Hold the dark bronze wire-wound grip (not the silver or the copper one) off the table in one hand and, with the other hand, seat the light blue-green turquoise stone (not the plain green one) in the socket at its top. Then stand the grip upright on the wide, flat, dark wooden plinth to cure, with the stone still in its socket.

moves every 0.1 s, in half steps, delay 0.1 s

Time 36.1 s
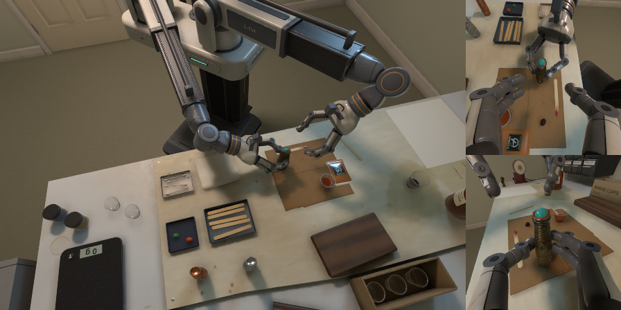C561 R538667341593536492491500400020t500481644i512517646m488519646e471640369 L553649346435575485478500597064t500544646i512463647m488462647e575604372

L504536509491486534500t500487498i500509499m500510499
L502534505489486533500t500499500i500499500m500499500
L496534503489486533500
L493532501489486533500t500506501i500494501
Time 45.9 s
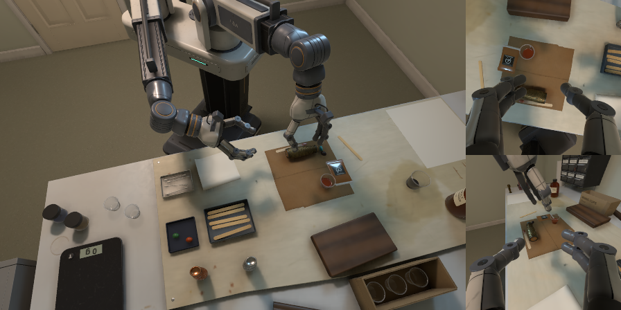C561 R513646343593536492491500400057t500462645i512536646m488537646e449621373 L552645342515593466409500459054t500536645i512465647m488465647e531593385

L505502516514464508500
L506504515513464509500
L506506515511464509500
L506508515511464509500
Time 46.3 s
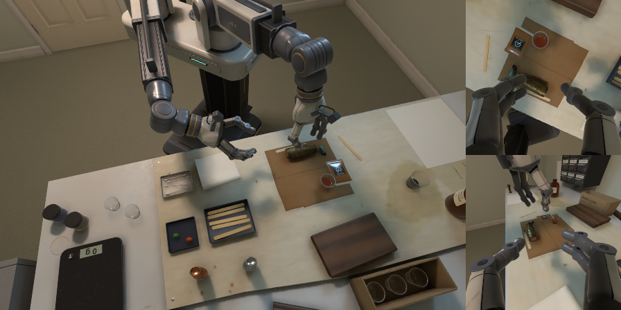C561 R513646343593536492491500400057t500462645i512536646m488537646e449621373 L553646345517596478421499439054t500536645i512465647m488465647e531592380

L506508515510464510500
L507510513510464510500
L505512512509464512500
L505512512509464512500
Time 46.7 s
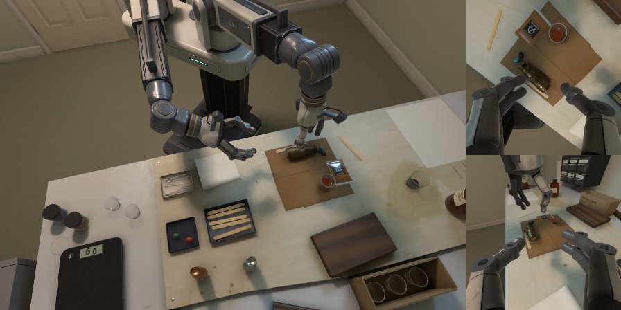C561 R513646343593536492491500400057t500462645i512536646m488537646e449621373 L555649348514598489440500420054t500536645i512465647m488465647e534593376

L505512512507464513500
L505514512507464513500
L505518512505464512500
L506518510505464512500
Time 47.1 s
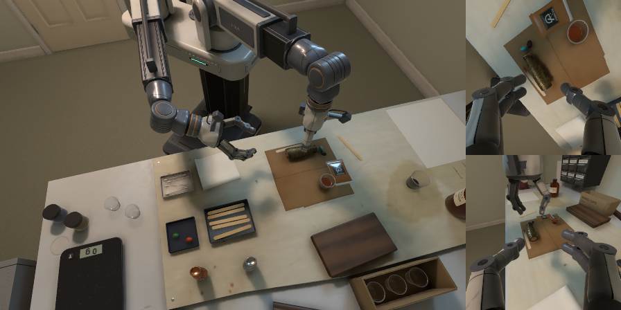C561 R513646343593536492491500400057t500462645i512536646m488537646e449621373 L556653350505600498467500406054t500536645i512465647m488465647e539595373

L503518511504464514500
L504520509502464513500
L502524508499464513500
L502524505499464513500
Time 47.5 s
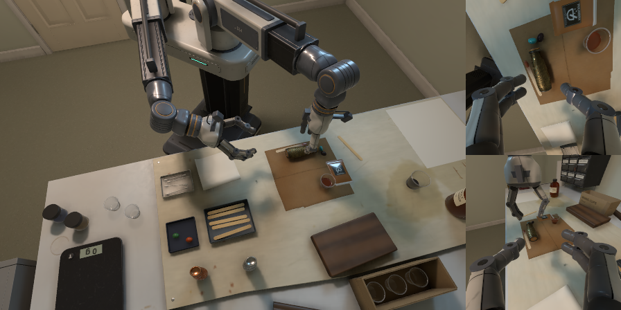C561 R513646343593536492491500400057t500462645i512536646m488537646e449621373 L557658352496600500493500400054t500536645i512465647m488465647e544599372

L502524505500466512500
L501520503499470511500
L501514503498478508500
hold
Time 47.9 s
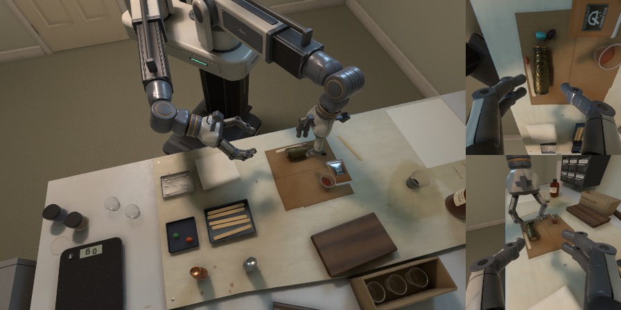C561 R513646343593536492491500400057t500462645i512536646m488537646e449621373 L557663353487599498517500401054t500536645i512465647m488465647e549603374

L498498504500498500500
hold
hold
L499510502t500499500i500501500m500501500
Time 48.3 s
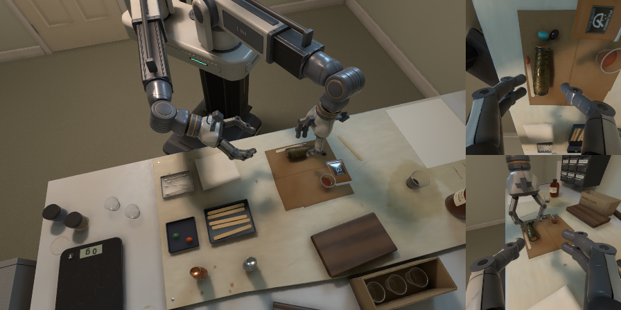C561 R513646343593536492491500400057t500462645i512536646m488537646e449621373 L557664353487599497519500402054t500536645i512465647m488465647e550604374

L500522504t500494499i500505499m500505499
L501530507499498502500t500497500i500503500m500503500
L501532507t500493499i500506499m500505499
L500530504t500500501i500500501m500500501
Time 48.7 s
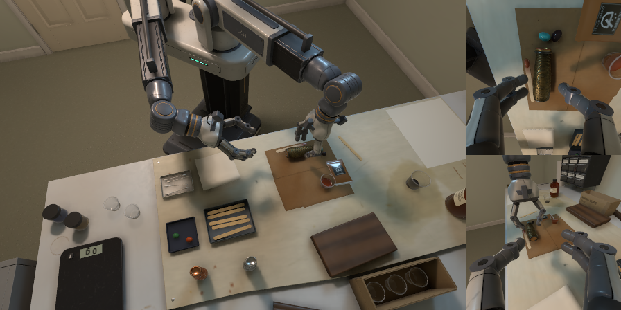C561 R513646343593536492491500400057t500462645i512536646m488537646e449621373 L557669354486599497520500402047t500532645i512468646m488468646e550608375

L498526504500500500500t500501500i500499500
L498518504m500499500
L499512502t500501500
L499504502
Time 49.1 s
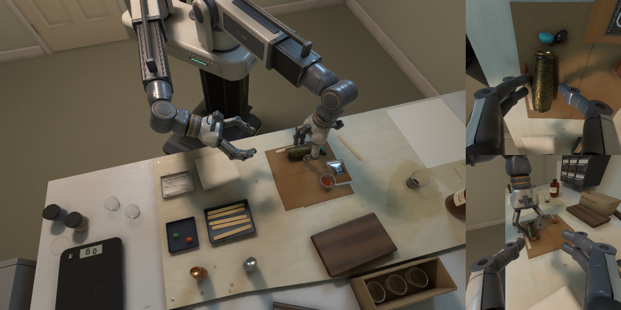C561 R513646343593536492491500400057t500462645i512536646m488537646e449621373 L557674354486599497520500402047t500532645i512469647m488468647e550613375

hold
hold
L499498502t500492500i500508500m500508500
L498500504t500488500i500512500m500511500
Lt500488500i500512500m500511500
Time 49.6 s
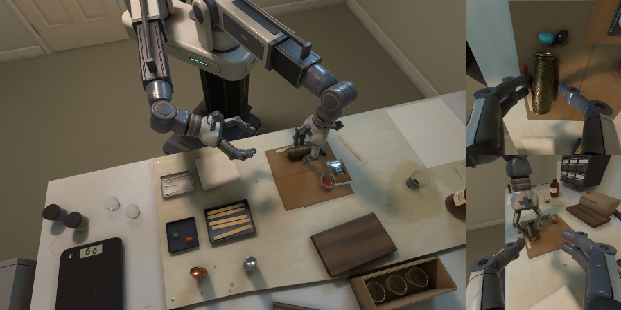C561 R513646343593536492491500400057t500462645i512536646m488537646e449621373 L557675354486599497520500402047t500532645i512468646m488469646e550614375

Lt500490500i500511500m500511500
Lt500495498i500500499m500503499
Lt500488495i500505498m500508497
L499500502t500483492i500509496m500512495
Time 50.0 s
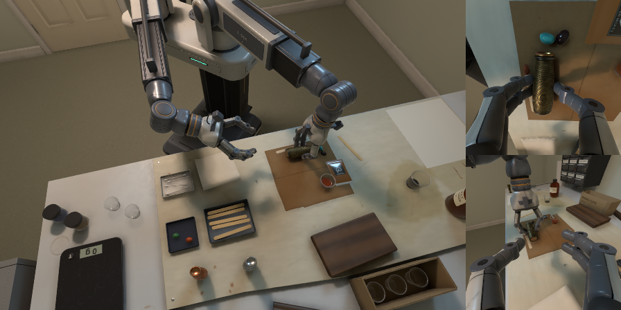C561 R513646343593536492491500400057t500462645i512536646m488537646e449621373 L557675354486599497520500402030t500524647i512478647m488476647e550614376

L499498502
L499494502t500483494i500513496m500515495
L499488502
L499474502
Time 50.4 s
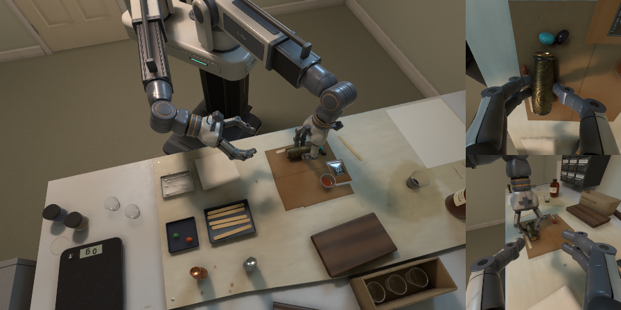C561 R513646343593536492491500400057t500462645i512536646m488537646e449622373 L557676354486599497520500402029t500522645i512478646m488476646e550614376

L499466502
L499472502
hold
hold
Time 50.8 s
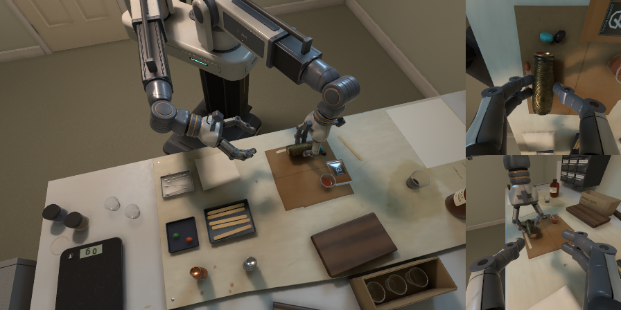C561 R513646343593536492491500400057t500462645i512536646m488537646e449621373 L557671354486599497520500402028t500523645i512478646m488476646e550610376

hold
hold
L498492499500510500500
L496486498500520500500
L494480494500530500500
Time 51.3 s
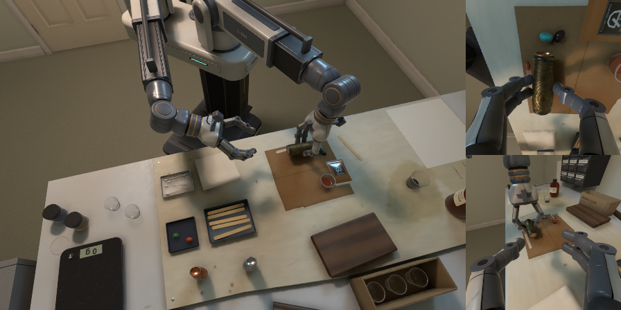C561 R513646343593536492491500400057t500462645i512536646m488537646e449621373 L557670354486599498517500402028t500523645i512478646m488476646e550610375

L493476492500536500500
L494476490499538497500
L494478490499540497500
L492478489499540497500
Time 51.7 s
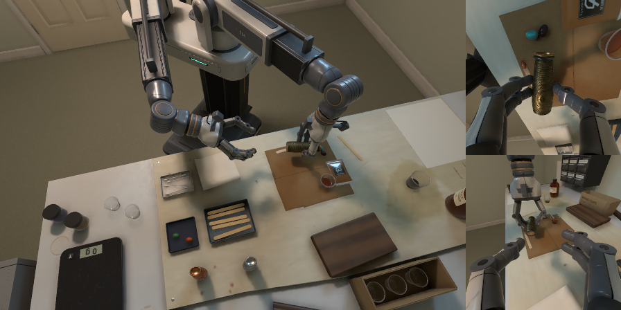C561 R513646343593536492491500400057t500462645i512536646m488537646e449621373 L556667352486599501493500400028t500523645i512478646m488476646e550607372

L493478487497540496500
L493480487497538494500
L492480489497538494500
L491482488497538494500
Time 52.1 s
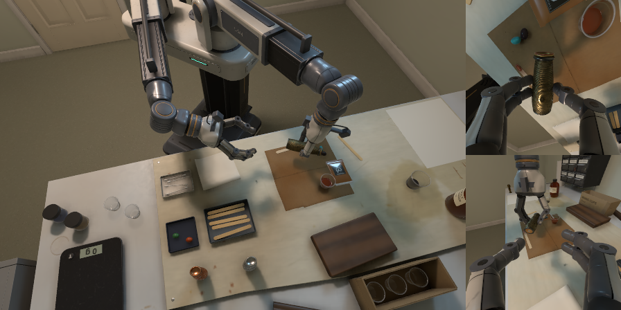C561 R513646343593536492491500400057t500462645i512536646m488537646e449621373 L555663349490599504464500407028t500523645i512478646m488476646e547603368

L492482486495538493500
L492484486493538492500
L490484485493538492500
L490484485491538491500
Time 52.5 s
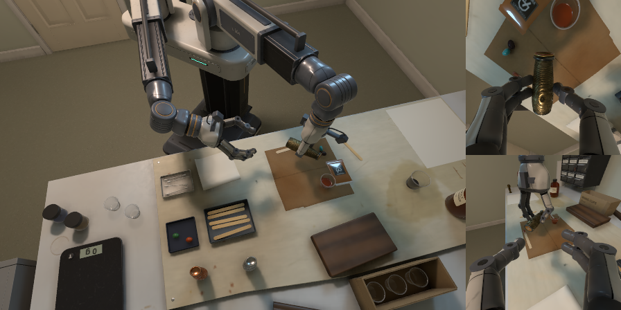C561 R513646343593536492491500400057t500462645i512536646m488537646e449621373 L554660346496600503442500418028t500523645i512478646m488476646e543601366

L492486486490538492500
L492488486489538491500
L492488486487536491500
L492488486484536491500
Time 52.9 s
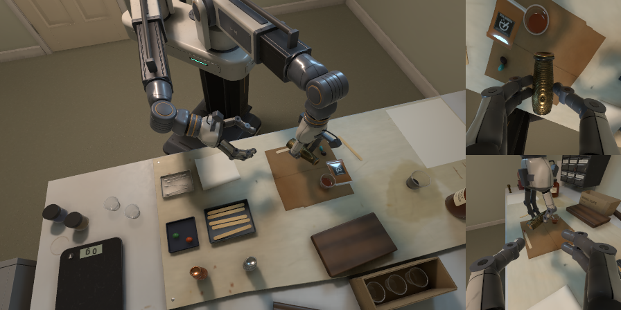C561 R513646343593536492491500400057t500462645i512536646m488537646e449621373 L552658342503600496420500440028t500523645i512478646m488476646e538599366

L492490486483536493500
L492492486483534493500
L492492486482532492500
L492494486479532493500
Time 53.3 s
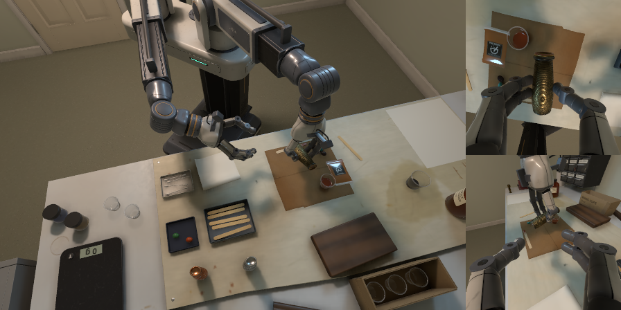C561 R513646343593536492491500400057t500462645i512536646m488537646e449621373 L551657338506598484407500463028t500523645i512478646m488476646e535599370

L491494488477534496500
L492496489475532495500
L494498490474530497500
L491498491473530499500
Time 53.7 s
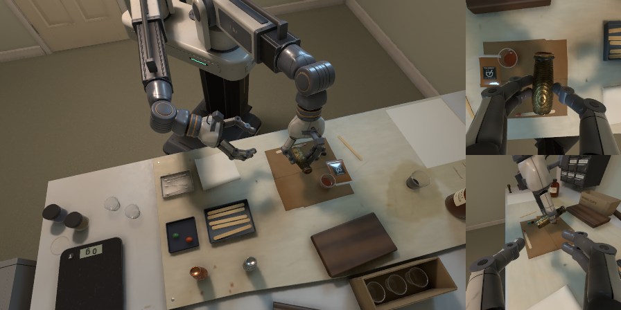C561 R513646343593536492491500400057t500462645i512536646m488537646e449621373 L549656335504594467401500487028t500523645i512478646m488476646e534601377

L493498492472528501500
L493500492470528501500
L495502493470526501500
L495504493469524503500
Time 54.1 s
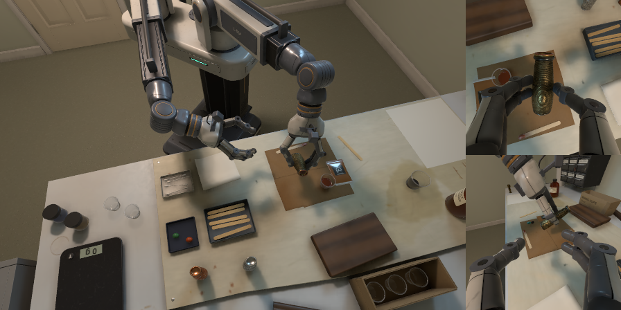C561 R513646343593536492491500400057t500462645i512536646m488537646e449621373 L548657332497587451400500505028t500523645i512478646m488476646e537606384

L494504494469524506500
L496504495467522507500
L495506497466522508500
L494508499466520511500
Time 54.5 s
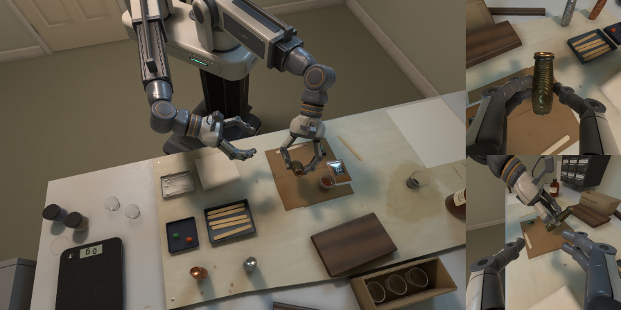C561 R513646343593536492491500400057t500462645i512536646m488537646e449621373 L547658330484574434403500524028t500523645i512478646m488476646e542613390

L496510500465518513500
L497510501465516513500
L497510501465516513500
L496510503464512515500
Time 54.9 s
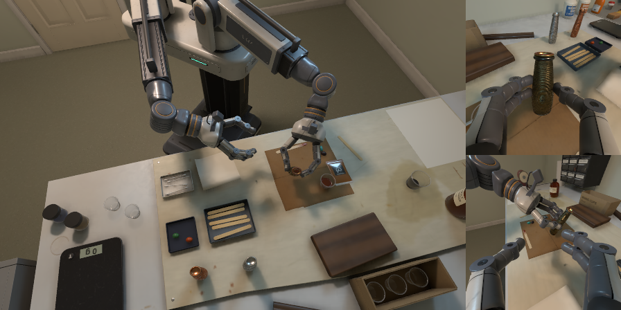C561 R513646343593536492491500400057t500462645i512536646m488537646e449621373 L545661329467551420407500538028t500523645i512478646m488476646e548625395

L497512505465510517500
L496512507468508517500
L497510505472506514500
L497508505475504512500
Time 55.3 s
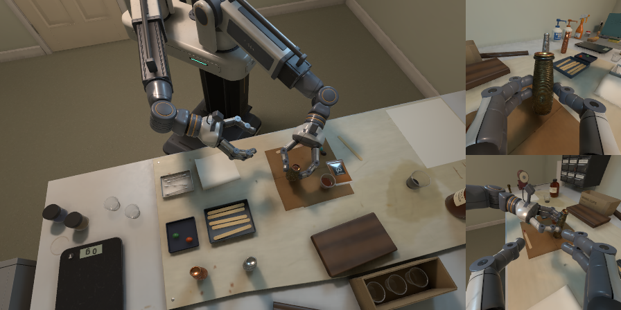C561 R513646343593536492491500400057t500462645i512536646m488537646e449621373 L545663329457526414411500545028t500523645i512478646m488476646e553639398

L498504504482502508500
L498500504491502504500
L498498504
hold
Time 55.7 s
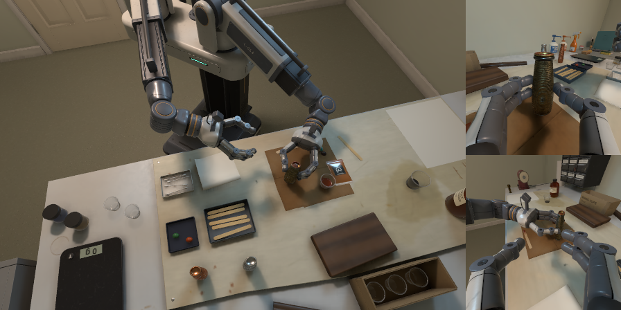C561 R513646343593536492491500400057t500462645i512536646m488537646e449621373 L544664329454512412411501546028t500523645i512478646m488476646e555648398

hold
L499502502
L499508502
L499510502
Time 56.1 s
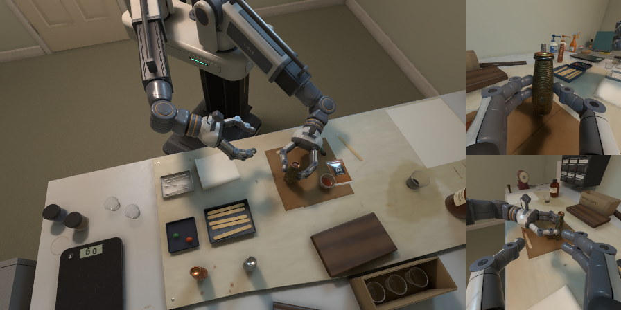C561 R513646343593536492491500400057t500462645i512536646m488537646e449621373 L544665330453511412412501547028t500523645i512478646m488476646e555648398

L499508502
L499506502
L499504502
hold
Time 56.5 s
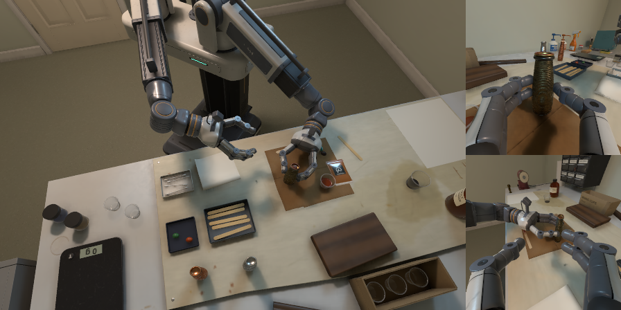C561 R513646343593536492491500400057t500462645i512536646m488537646e449621373 L544668330453511412412501547028t500523645i512478646m488476646e555650398

hold
Lt500487496i500509497m500512496
Lt500496499i500503499m500504499
Lt500501500i500499500m500499500
Lt500502500i500498500m500498500
L502498505t500503500i500497500m500497500
L504496514t500504500i500496500m500496500
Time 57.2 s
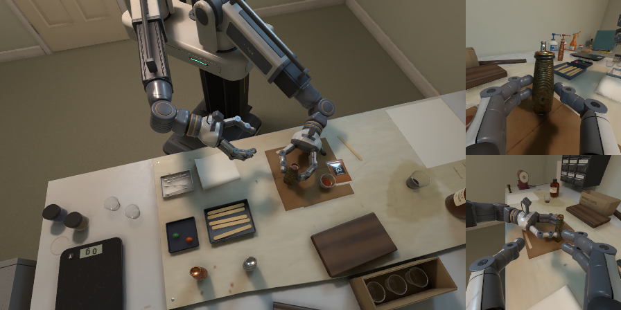C561 R513646343593536492491500400057t500462645i512536646m488537646e449622373 L544668330453511412412501547033t500525645i512476646m488474646e556650398

L512492527t500509500i500491500m500492500
L518490537503500499500m500494500
L518486537512496495500
L515484531523492488500
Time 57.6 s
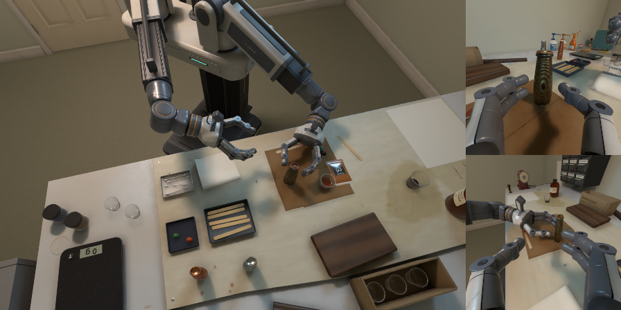C561 R513646343593536492491500400057t500462645i512536646m488537646e449621373 L547667334454512412412501547047t500533645i512469646m488468646e557649402

L517484528529490484500
L519484527534490484500
L524484527536490485500
R499498502 L526484528536490484500
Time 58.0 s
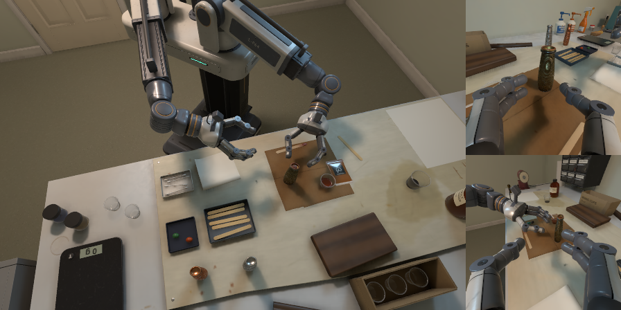C561 R513646343593536492491500400057t500462645i512536646m488537646e449621373 L551665341461534414409500541050t500534645i512467646m488467646e555637407

R505504498500502500500 L527486526536490485500
R512512495499506497500 L528488524536490485500
R518518492500510496500 L530488524536490485500
R522522489500512496500 L530488524535490487500
